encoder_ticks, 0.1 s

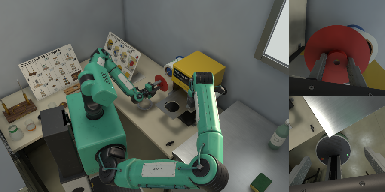R joints 132 36 -100 104 -54 97 -113, 481 -140 1274, 0 0 -100, 0 -100 0, 110. L joints 66 71 -113 117 -40 -80 36, 571 456 915, 94 35 0, 0 1 100, 41. Torso joints 647. Base. Camera 12 -756 2152, 24 66 -71, 94 -35 0
3553,2463,908,3236,1438,3150,763,110,2795,2861,765,3375,1596,1135,2462,41,647,0,0,2048

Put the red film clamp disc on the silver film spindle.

3553,2463,908,3236,1437,3150,763,110,2826,2895,794,3417,1627,1163,2416,31,646,0,0,2048
